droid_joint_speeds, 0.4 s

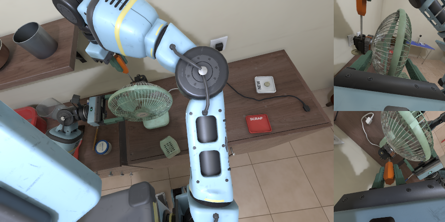R joints 138 19 -93 65 109 -105 -7, 565 -138 404, 2 -1 -100, -81 58 -2, 25. L joints 68 17 -40 95 -70 58 -53, 479 -63 281, -13 -99 -7, -99 13 0, 93. Torso joints 443. Base. Camera 170 -266 786, 42 6 -91, -26 -95 -18

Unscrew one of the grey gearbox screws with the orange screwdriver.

[-0.08, -0.01, 0.16, -0.03, -0.11, -0.09, -2.23, 1.00, 0.01, 0.00, 0.00, 0.01, 0.00, 0.00, 0.01, 0.16, -0.002, 0.000, 0.000, 0.000]
